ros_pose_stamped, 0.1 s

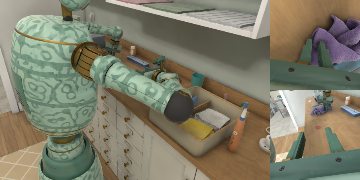R 401 -104 170, 7 99 -14, 100 -7 1, 46. L 523 433 25, -18 15 -97, -76 61 24, 15. Base. Camera -200 -855 600, 52 70 -49, 81 -58 3
right_pose: {position: {x: 0.4007, y: -0.1044, z: 0.1702}, orientation: {x: -0.550, y: -0.517, z: -0.482, w: 0.445}}
right_gripper: {position: 0.0461}
left_pose: {position: {x: 0.5234, y: 0.4329, z: 0.0250}, orientation: {x: 0.431, y: -0.895, z: -0.107, w: 0.052}}
left_gripper: {position: 0.0148}
base: {forward: 0.0000, left: 0.0000, turn_left: 0.000}

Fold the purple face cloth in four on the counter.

right_pose: {position: {x: 0.4006, y: -0.1043, z: 0.1702}, orientation: {x: -0.550, y: -0.517, z: -0.482, w: 0.445}}
left_pose: {position: {x: 0.5210, y: 0.4355, z: 0.0251}, orientation: {x: 0.433, y: -0.900, z: -0.046, w: 0.025}}
left_gripper: {position: 0.0098}
